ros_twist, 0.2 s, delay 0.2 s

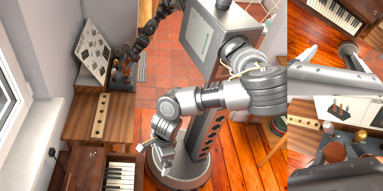R 374 -400 907, 58 9 -81, 16 -99 0, 56. L 450 445 1167, 0 0 -100, 0 -100 0, 110. Base. Camera 670 821 1941, -24 -65 -73, -96 28 6

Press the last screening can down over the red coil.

right_twist: {linear: {x: -0.004, y: 0.003, z: -0.021}, angular: {x: 0.00, y: 0.00, z: 0.00}}
right_gripper: {position: 0.044}
left_twist: {linear: {x: 0.000, y: 0.000, z: 0.000}, angular: {x: 0.00, y: 0.00, z: 0.00}}
left_gripper: {position: 0.110}
cmd_vel: {linear: {x: 0.000, y: 0.000}, angular: {z: 0.00}}
